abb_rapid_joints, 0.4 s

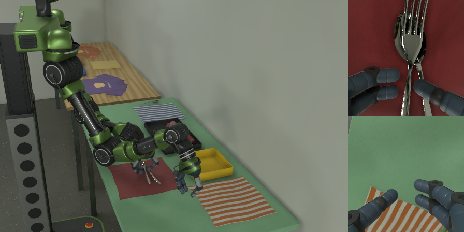R joints 43 26 97 -10 -85 -168, 488 -631 144, -1 0 -100, -53 85 0, 22, tips 0 -20 145, 12 19 147, -12 19 147. L joints -64 30 69 -37 -83 -121, 405 -270 17, 0 9 -100, 100 -4 0, 17, tips 0 18 129, 12 -16 131, -12 -16 131. Torso joints 637. Base. Camera 43 -1715 1014, 30 86 -43, 95 -31 3
T_ROB_R: MoveAbsJ [43.2,26.5,97.4,-9.6,-84.9,-168.1], vmax, fine, tool0;
T_ROB_R: g_MoveTo 21.6;
T_ROB_R: Set_thumb [0.0,-19.6,145.1];
T_ROB_R: Set_index [11.5,19.1,146.5];
T_ROB_R: Set_middle [-11.5,19.0,146.7];
T_ROB_L: MoveAbsJ [-63.6,30.1,69.0,-36.9,-82.8,-121.1], vmax, fine, tool0;
T_ROB_L: g_MoveTo 17.0;
T_ROB_L: Set_thumb [0.0,17.9,128.9];
T_ROB_L: Set_index [11.5,-16.1,130.5];
T_ROB_L: Set_middle [-11.5,-16.2,130.6];
Set_torso [636.9];
Set_base [0.0,0.0,0.0];

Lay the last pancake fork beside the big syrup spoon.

T_ROB_R: g_MoveTo 21.5;
T_ROB_R: Set_thumb [0.0,-19.7,145.1];
T_ROB_R: Set_index [11.5,19.3,146.1];
T_ROB_R: Set_middle [-11.5,18.8,146.7];
T_ROB_L: MoveAbsJ [-63.5,29.9,72.3,-36.6,-85.2,-122.3], vmax, fine, tool0;
T_ROB_L: g_MoveTo 18.8;
T_ROB_L: Set_thumb [0.0,18.8,130.0];
T_ROB_L: Set_index [11.5,-16.4,130.6];
T_ROB_L: Set_middle [-11.5,-16.5,130.7];
Set_base [0.0,-0.1,0.0];
